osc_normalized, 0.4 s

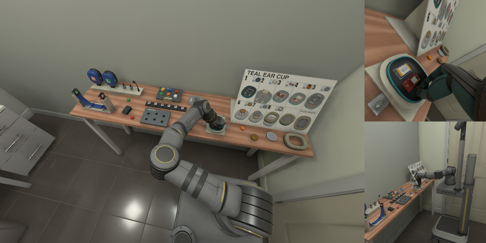R 451 62 788, 0 0 -100, 13 -99 0, 2, tips 13 27 105, 13 47 106, 5 37 56. Base. Camera 9 173 1472, 54 10 -83, 19 -98 0

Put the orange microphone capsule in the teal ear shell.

[0.000, 0.000, 0.000, 0.000, 0.000, 0.000, 0.85, -0.001, -0.029, 0.002, -0.002, 0.039, 0.001, 0.000, 0.000, 0.000, 0.000, 0.000, 0.000]
